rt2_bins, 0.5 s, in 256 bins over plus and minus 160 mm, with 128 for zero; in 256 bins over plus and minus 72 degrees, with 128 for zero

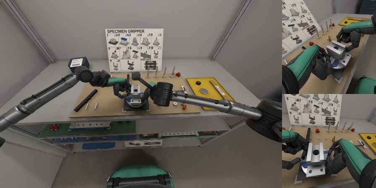R 477 -41 74, 21 40 -89, 89 -46 1, 2, tips 18 34 106, 19 58 108, 7 44 65, -9 40 58, -22 40 52. L 478 49 76, -26 -38 -89, -82 57 -1, 1, tips 17 -35 107, 18 -58 109, 6 -44 65, -10 -41 58, -22 -41 53. Base. Head -3 40. Camera 147 -4 456, 67 -4 -74, -5 -100 1

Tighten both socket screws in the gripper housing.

0 128 128 127 128 129 187 245 128 128 128 128 129 128 128 128 130 128 128 130 128 128 130 127 127 127 129 128 186 241 128 129 128 127 124 127 128 128 135 128 129 134 129 130 130 128 128 128 128 128
